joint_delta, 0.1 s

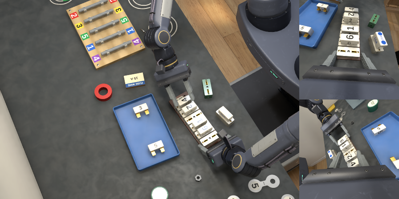R joints 29 62 49 93 -22 38 -42, 510 -3 103, 1 75 -66, 85 -35 -39, 48. L joints 17 53 0 93 35 47 47, 489 146 19, 1 -72 -70, -100 -1 0, 75. Torso joints 519. Camera 948 614 1575, -21 -41 -89, -86 51 -3

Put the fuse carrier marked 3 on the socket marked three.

R475474447465585518670507 L500501500499499502501490
